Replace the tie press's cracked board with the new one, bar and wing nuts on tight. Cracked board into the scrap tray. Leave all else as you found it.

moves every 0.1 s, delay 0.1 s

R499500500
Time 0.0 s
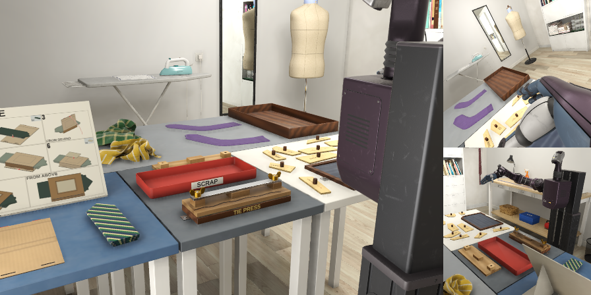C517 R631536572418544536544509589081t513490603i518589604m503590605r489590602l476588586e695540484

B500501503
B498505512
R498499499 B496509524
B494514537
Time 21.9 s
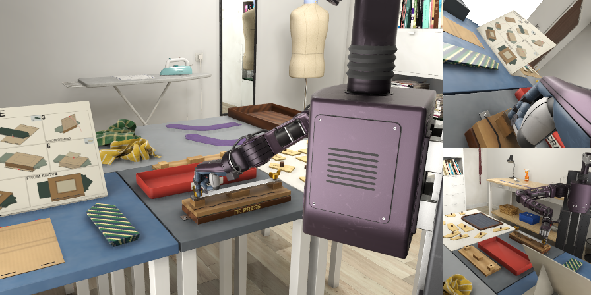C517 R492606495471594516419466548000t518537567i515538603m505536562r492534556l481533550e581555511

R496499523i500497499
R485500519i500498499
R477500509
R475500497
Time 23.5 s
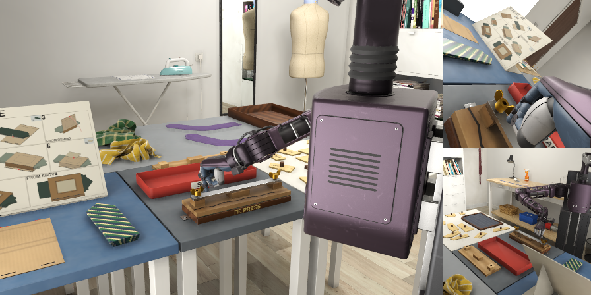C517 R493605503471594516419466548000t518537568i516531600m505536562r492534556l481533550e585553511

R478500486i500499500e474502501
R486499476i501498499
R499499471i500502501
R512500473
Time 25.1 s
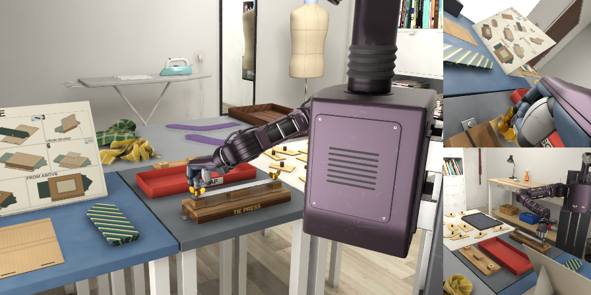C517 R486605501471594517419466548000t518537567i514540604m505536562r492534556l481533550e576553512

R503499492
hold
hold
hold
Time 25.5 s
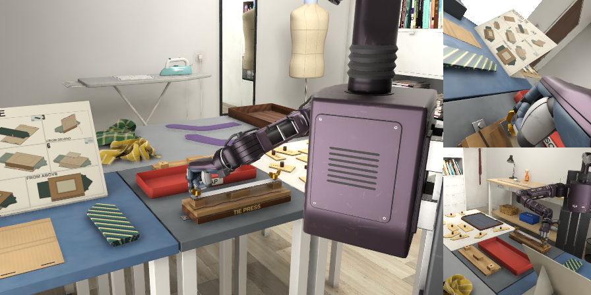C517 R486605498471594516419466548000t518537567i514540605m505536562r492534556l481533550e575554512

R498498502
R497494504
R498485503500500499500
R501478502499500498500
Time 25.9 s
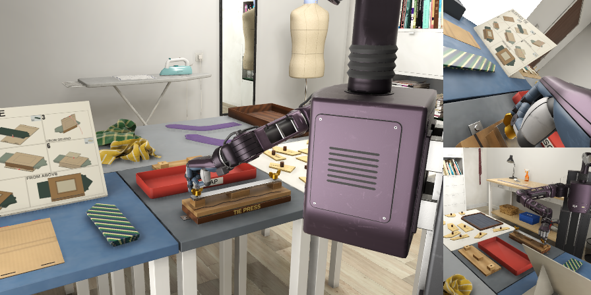C517 R485604499471594516419467548000t518537567i514540605m505536562r492534556l481533550e575554512

R505480502497501494500
R509486503494502489500
R511491504493503487500
R512494505493502487500
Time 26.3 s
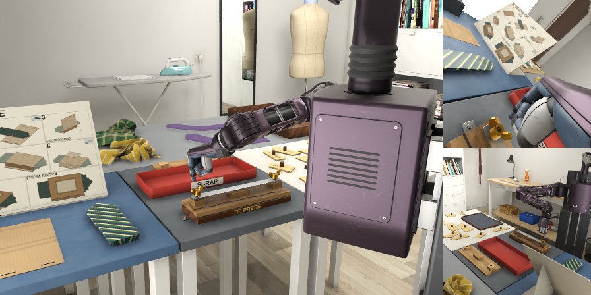C517 R488597500481598511417478551000t518537567i514540605m505536562r492534556l481533550e577549512

R512496504492502487500
R511496503493502487500
R507496502495502491500
hold
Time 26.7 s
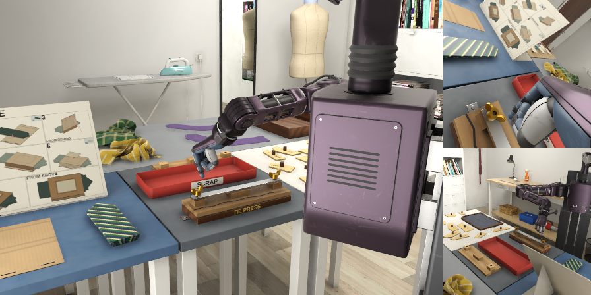C517 R494595502499600501416499554000t518537567i514540605m505536562r492534556l481533550e577545513

R500500499500500500500
hold
hold
R500499499t500500502i500503501
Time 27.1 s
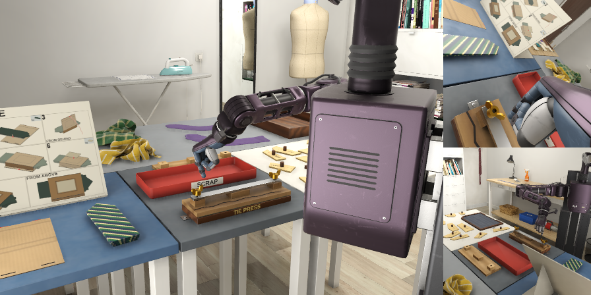C517 R494595502500600500416500555000t518537567i514540605m505536562r492534556l481533550e577544513

Rt499499515i499515504m499501510
Rt497484532i501531503m499512529
Rt496465533i502537500m499531539l501500500
Rt496456520i504531498m501548530
Rt498468506i504522497m501536514
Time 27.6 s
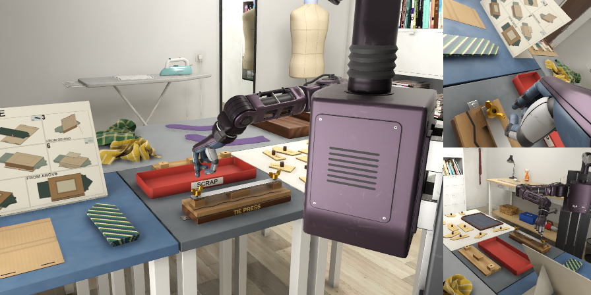C517 R494595502500600500416500555021t515523598i515566608m504547592r492534556l481533550e577544513

Rt499484499i504514497m501524502
Rt500494499m500511500
hold
hold
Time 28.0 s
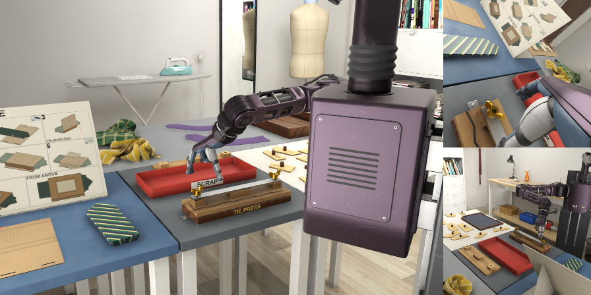C517 R494595502500600500416500555081t513491604i520588605m505588606r492534556l482533550e577544513

hold
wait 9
R494507495500502500500t499514501i500487501m500490499
R488515492500504500500t499516501i500485501m500488499e482502500
R488519492500505500500t500514500i500487500m500489499e480503499
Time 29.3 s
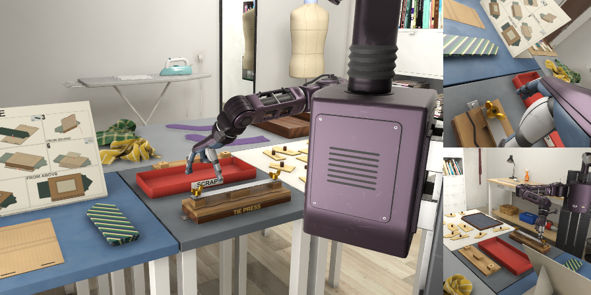C517 R493596501500600500417500556081t513493604i520586605m505587606r492534556l482533550e576545513

R491517494t500512500i500489500m500488500e487506499
R497515496i500487500m500487500
R499513498t500508500i500495500m500488500
R500508499t500505500i500495500m500495500
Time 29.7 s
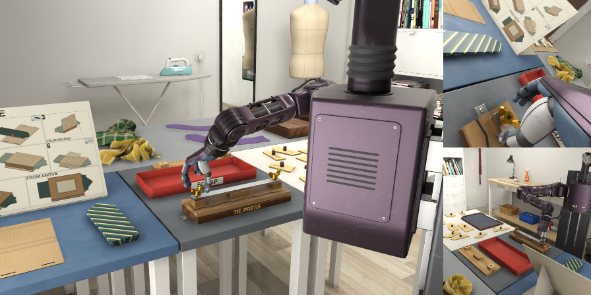C517 R489603499500600500419500559046t513511604i520567605m505571605r492534556l482533550e570547512

R500503499t500504500m500496500
Rm500499500r500500499
Rt501513498i499493499m500493499r500500498l500501499
Rt500504500i500497500m500498500r500500499l501500500
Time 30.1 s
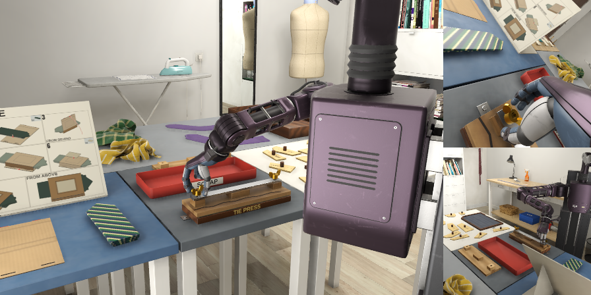C517 R489605499500600500419500559035t513516604i520563605m505564605r492534556l482533550e570548512

Rt500498500i500501500r500500501
Rt500501501i501496501m501496501r500500501l500500501
Ri500496500m501496500
Rt500504500i500494500m500495500
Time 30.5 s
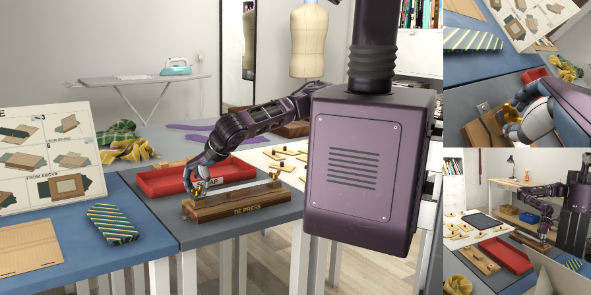C517 R489605499500600500419500559028t513519604i520560605m505560605r492533556l482533550e570548512

Rt500505500i500493500m500495500
Rt500504500m500495500
Rt500504500i500494500m500495500
Rt500499500i500498500m500495500
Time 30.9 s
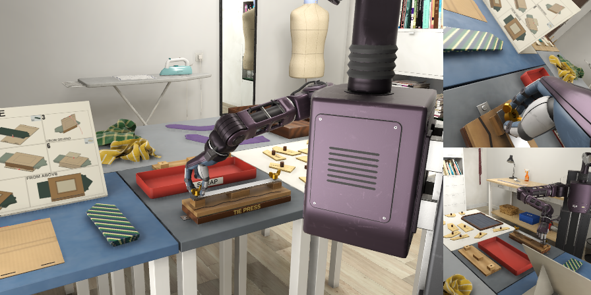C517 R489605499500600500419500559016t513525605i520552606m505554605r492533556l482533550e570548512

Rm500495500
Rm500495500
Rt500507498i499495498m500499499l500500499
Rt501512497i499493498m500498498r500500498l500500498
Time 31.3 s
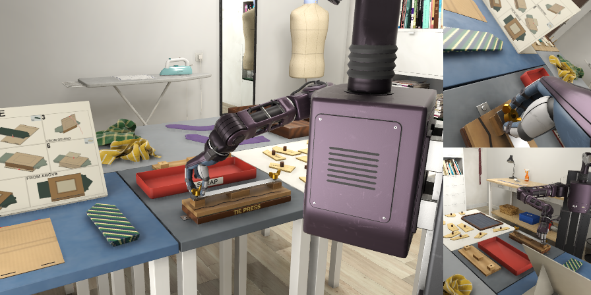C517 R489605499500600500419500559014t513523605i520551606m506549606r492533556l482533550e570548512

Rt500510498i499495499l501500498
Rr500500497l501500498
R500495499500494500500t501508498i499494498l501500498
R500489500500488500500r500500498l500500498
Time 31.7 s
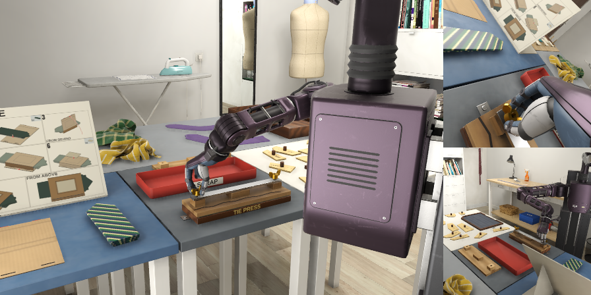C517 R489605499500600500419500559012t512526605i520550606m506550605r492533553l482533548e570548512

R503480502500489500500t502508498m499497499r500500498l500500498
R509475505500494500500r500500498l500500498
R522481516501500500500r500501498l500501498
R535492527501504500500t502509498
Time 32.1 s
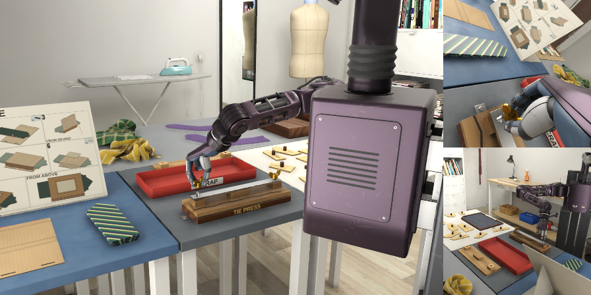C517 R491599500500600500412500548012t512525605i521550606m505550605r492533551l482533546e575545513

R543499533500505500500r500501499
R545500533500505499500r500501499l500501499
R544500533500506499500m500497499
R544500533500506500500i498493498r500501499
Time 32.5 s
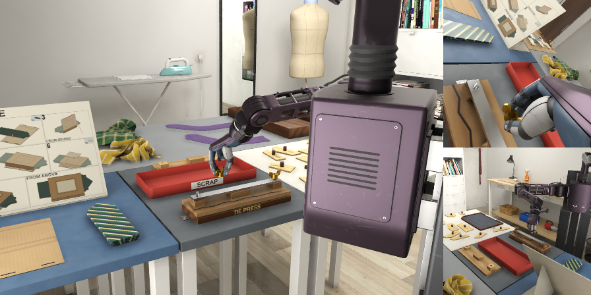C517 R507597513500600500415500553012t513526605i521550606m505550605r492535549l482534544e594544510

R543500534500506500500r500501499
R543500534500506500500t501510497l500500499
R543500534500506499500r499501499
R544500534501506499500e530501482
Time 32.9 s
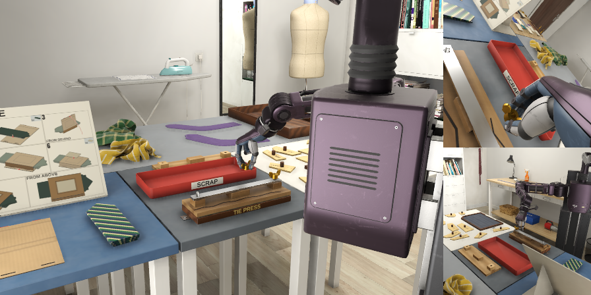C517 R526597526500600499420500560011t513525605i520550606m505549605r492536548l482535544e611543504

R543500533501506500500
R542501533500506500500
R540505531500505500500
R536512528500505499500
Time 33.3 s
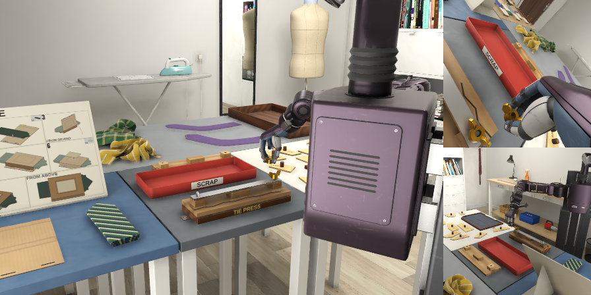C517 R544597540500600500426500567011t512526605i520550606m505549605r491536548l482535543e622543497

R523525518
R510535508
R501541501
R500540499
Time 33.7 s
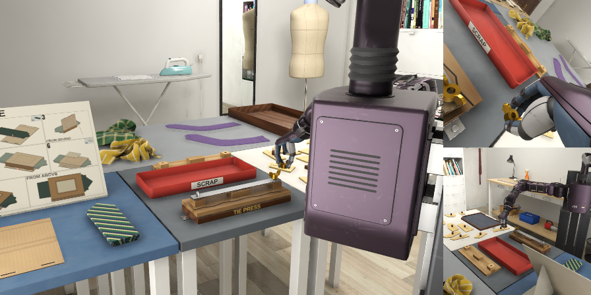C517 R555607548500600499428500570011t512526605i520550606m505549605r491536548l482535543e623543495

R499530498
R499519498
R499509499
R499503499
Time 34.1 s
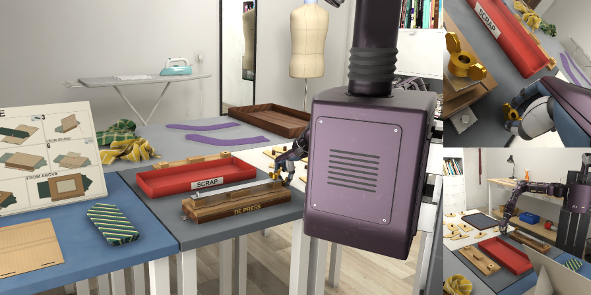C517 R555619548500600500429501570011t512526605i520550606m505549605r491536548l482535543e620544498

hold
hold
R499500499500500500500t501505499i499496499m500498499
Rt501500500i501500500m500499500
Rt500498500i500502500m500502500
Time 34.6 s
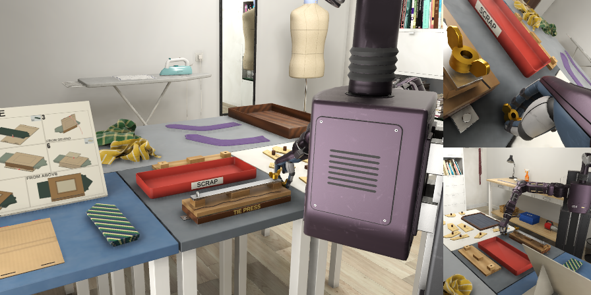C517 R555620548500600500429500570012t512525605i520550606m505549605r491536548l482535543e619544498

Rt500496500i500505500m500505500
Rt500496500i500509500m500507500r500500501l500500501
Ri500509499l500499503
Rr501497504
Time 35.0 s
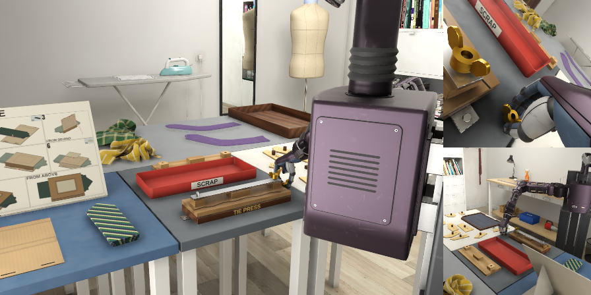C517 R555620548500600500429500570020t512521605i520554606m505554605r491536548l481535543e619544498

Ri499502500r500499503l501499504
Ri500498500r500499505
Ri500497500l500500502
Rr500499503l500500501
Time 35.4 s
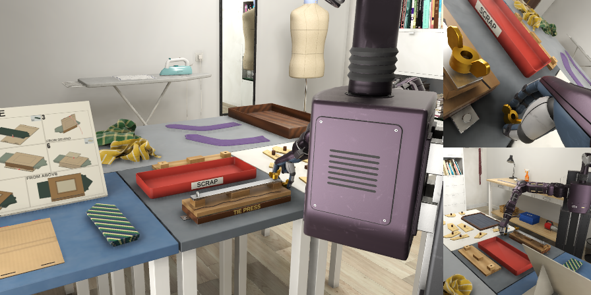C517 R555620548500600500429500570025t512520605i520559605m505557605r491535552l482533547e619544498

Rt501500499r500500502l500500501
Rr500500501
R500497499t501495500i500505500m500506500
R499480499t500496500l500500501
R499461499
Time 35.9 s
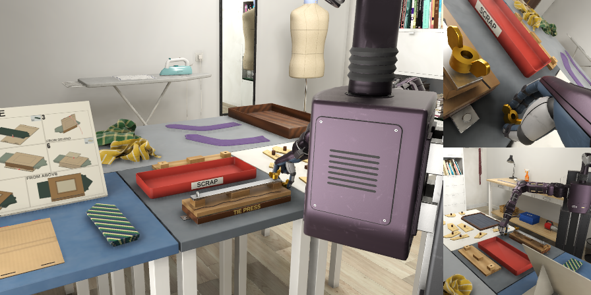C517 R555620548500600500429500570026t513519604i520558605m505558605r491534555l482534549e619544498

R500450498
R499451495500501500500
R495461482l501499500
R491473468500502500500
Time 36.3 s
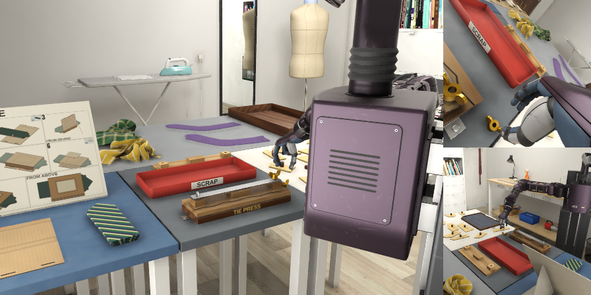C517 R555602548500600500429500570033t513516604i520562605m505562605r491534555l481533550e625542494

R488485458500503500500e511500491
R487494456500503500500e507502494
R491498471500502500500
R496500488
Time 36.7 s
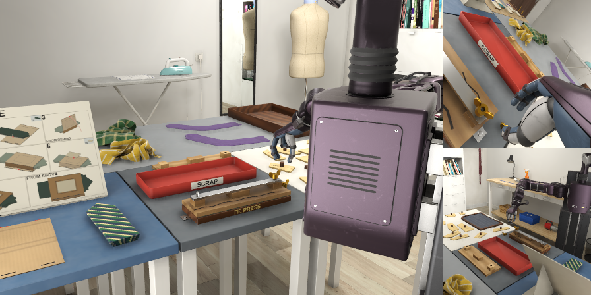C517 R550595533500600501432500573033t513516604i520562605m505562605r492534555l482533550e628541491

hold
hold
hold
R492507497500504500500
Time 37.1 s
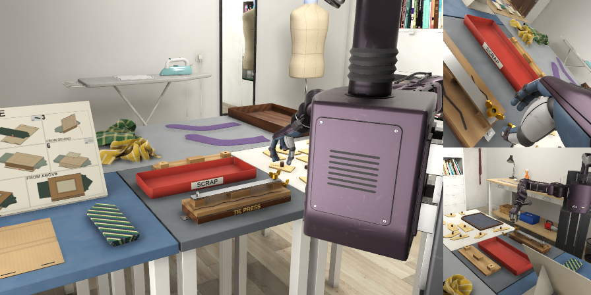C517 R550595530500600500432500573033t513516604i520562605m505562605r492534555l482533550e629541491

R486515495500508500500
R485519495500508500500
R490518497500506500500
R495516498
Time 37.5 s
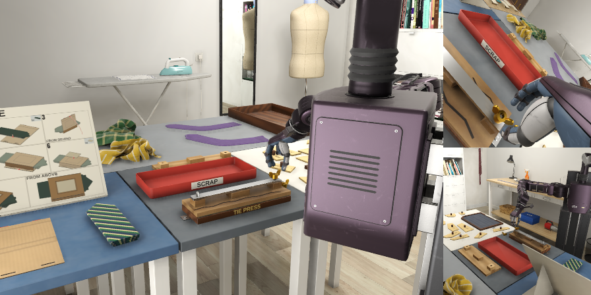C517 R546600529500600500438500579033t513516604i520562605m505562605r492534555l482533550e625542494

R499513499
R500508499
hold
hold
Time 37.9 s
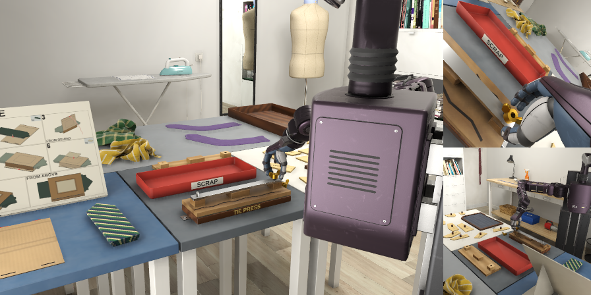C517 R545605529500600500441500580033t513516604i520562605m505562605r492534555l482533550e623543496

hold
Rt500504500i500495500m500495500
hold
Rt500504500i500495500m500495500
Rt500503500i500495500m500495500
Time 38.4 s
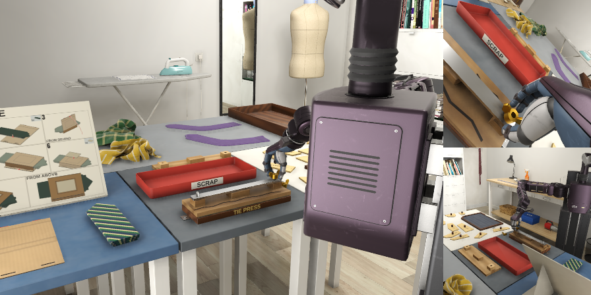C517 R545605529500600500440500580026t513519604i520558605m505558605r492534555l482533550e623543496

Rt500503500i500495500m500495500
Rt500503500i500495500m500495500
Rt499503500i500495500m500495500
Rt499504500i500495500m500495500
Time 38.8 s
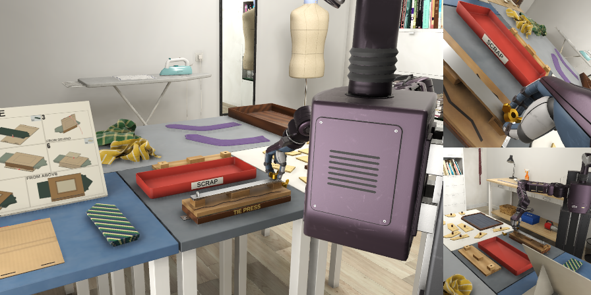C517 R545605529500600500440500580017t513523604i520552605m505552605r492534555l482533550e623543496

Ri499500500m500495500
Rt500498500
Rt501504499i499496498m500498498
Rt501506499i500494499m500497498r500500498l500501498
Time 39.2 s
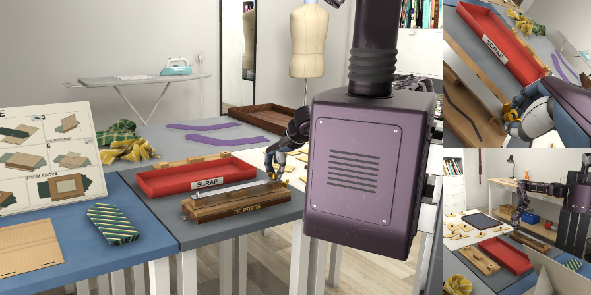C517 R545605529500600500440500580014t512524604i520552606m505549606r492534555l482533550e623543496

R499497499500496500500t501504499i500495499m500499498l500500498
R499493499500490500500m500498499r500500498l500500498
R506489499500488500500t501504499r500500498l500500498
R518488500500491500500t501505499r500500498
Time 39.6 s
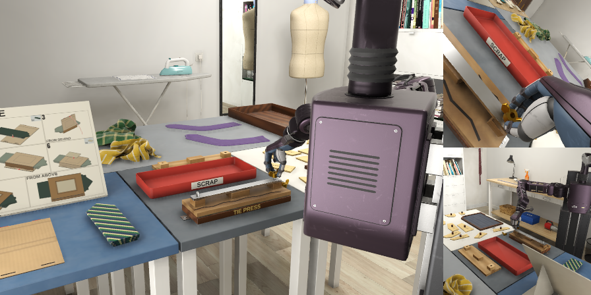C517 R545604529500600500434500575012t513525604i520550606m505548605r492534553l482533548e623542495

R532491501500495500500t501506499i499495499r500500498l501501498e525494477
R544498502r500501498e528492471
R542510502500499500500e522494475
R529524501e511497487
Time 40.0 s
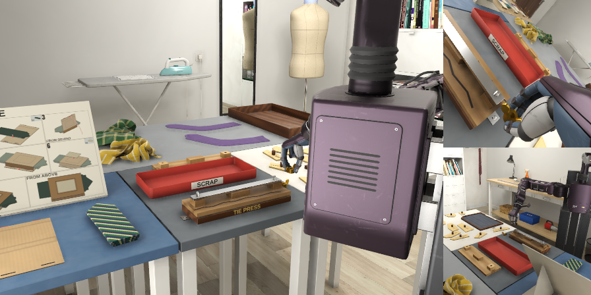C517 R559602529500600500429500570012t513525604i520550606m505548605r492534551l482534545e633540486

R514534501e500505500
R505539500e495508507
R500533500t501507498i499495498r500501499l500500499e493511509
R499524499r500501498
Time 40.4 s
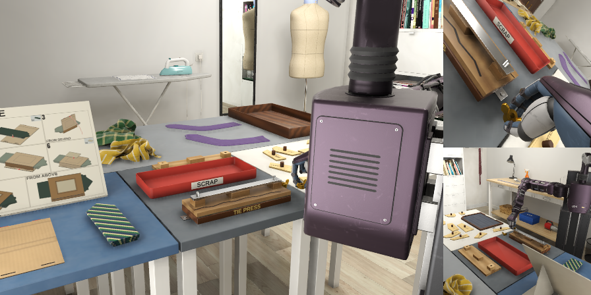C517 R565616529500600500429500570012t513525604i520550606m505548605r492535550l482534545e635540484

R499513499t501508498i499494498m500498500
Rl500501499
hold
hold
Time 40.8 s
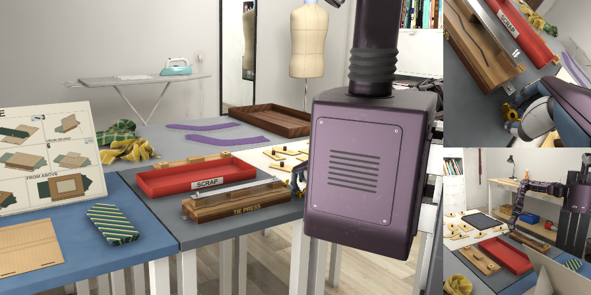C517 R565620529500600500429500570011t512525604i520550606m505548605r492536549l482535544e633543486

Rt501504499i499497499m500499499
Rt500499500i499500500m500500499l500499500
Rt500498500i500502500m500502500
Rt500496500i500504500m500505500
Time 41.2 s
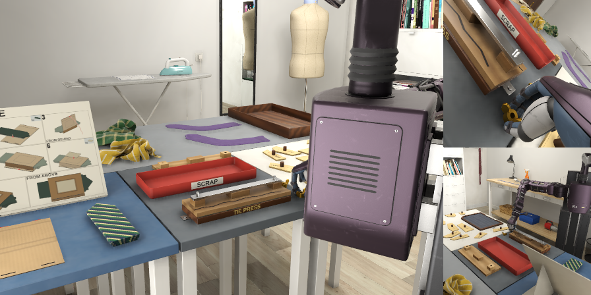C517 R565620529500600500429500570012t512524604i520550606m505548605r492536548l482535544e633543486

Rt500496500i500505500
Rt500498500i500506500m500507500r500500501l500500501
Rt500501500i500503499r500500503
Rm500503500l501499504
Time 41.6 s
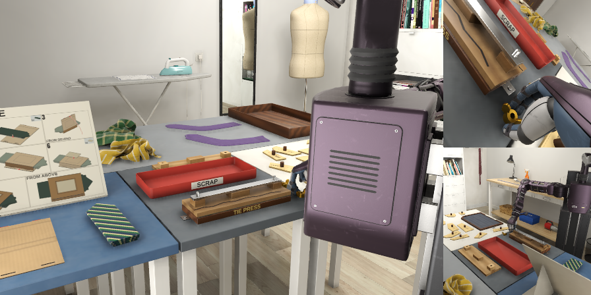C517 R565620529500600500429500570022t512520604i520556606m505554605r492536549l482534544e633543486

Rr500500503l500500503
Rr500498503l500500502
Rr500498503l500500501
Rr500499503l500500501
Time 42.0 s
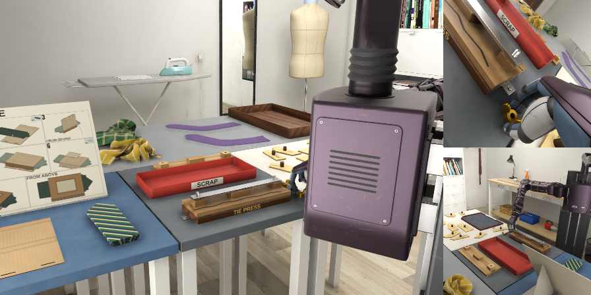C517 R565620529500600500429500570022t512522604i520557605m505557605r492534553l482534547e633543486

Rl500500501
R499497499t500493500i500507500m500507500l500500501
R499480499l501499502
R498462500
R496452498500501500500
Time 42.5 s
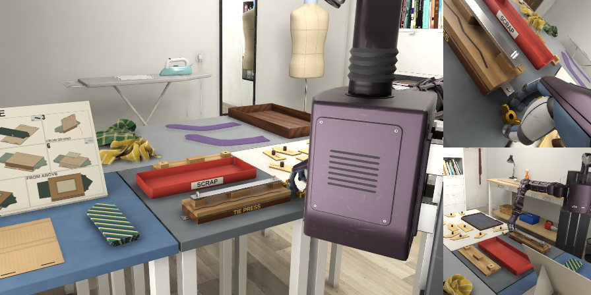C517 R565617530500600500429500570032t512517604i520562605m505562605r492534555l482533549e634542485

R491454496500502500500e506493492
R475467491500506500500
R459483487500510500500
R450495484500513500500
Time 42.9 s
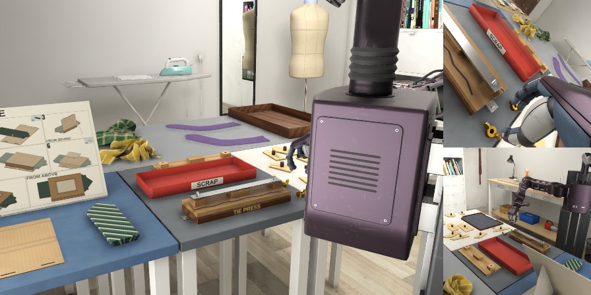C517 R561600528500600500431500573036t512515604i520564605m505564605r492534556l482533550e635539483

R448500483500514500500
R448501482500514500500
R451501482500512500500
R468501488500508500500
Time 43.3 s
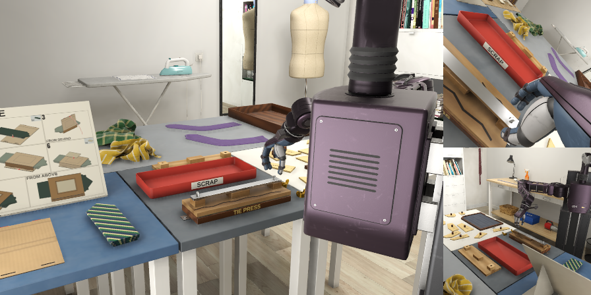C517 R540599522500600500447500585036t512515604i520564605m505564605r492534556l482533550e620543498

hold
R499500499
hold
hold
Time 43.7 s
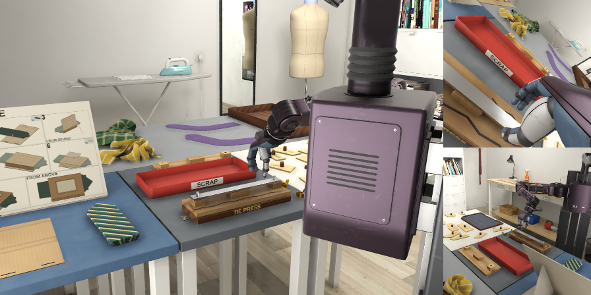C517 R532599519500600500453500588036t512515604i520564605m505564605r492534556l482533550e610544504

R492511500
R486521501
R488524501
R494520500
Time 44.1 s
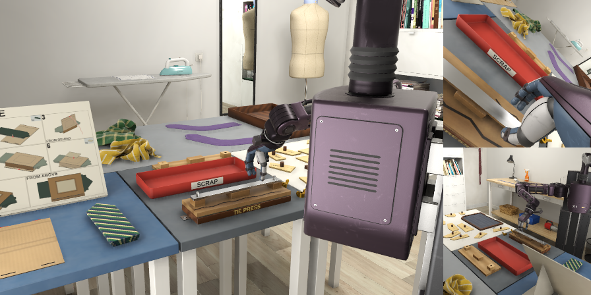C517 R529603519500600500453500588036t512515604i520564605m505564605r492534556l482533550e607546506

R499512499
hold
R500500499
hold
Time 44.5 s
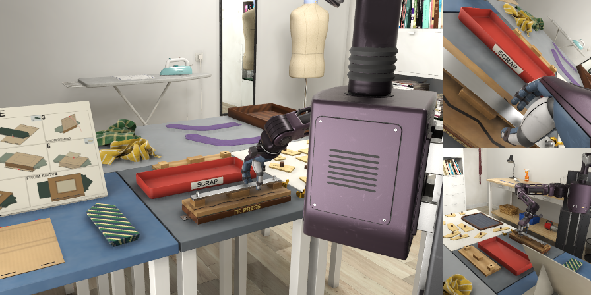C517 R528609520500600500453500588036t512515604i520564605m505564605r492534556l482533550e604547507

hold
Rt500505500i500496500m500495500
hold
Rt500505500i500496500m500495500
Rt500504500i500496500m500495500
Rt500504500m500495500
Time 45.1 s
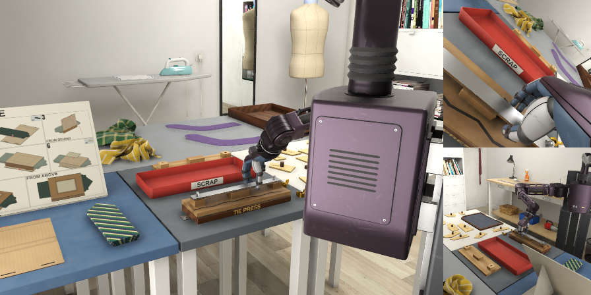C517 R528609520500600500453500588027t512520604i520560605m505559605r492534556l482533550e604547507

Ri500496500m500495500
Rt500499500i500496500m500501500
Rm500501500
Rt501505499i499500500m500496499
Rt501513497i499496499m500492498r500500498l500500498
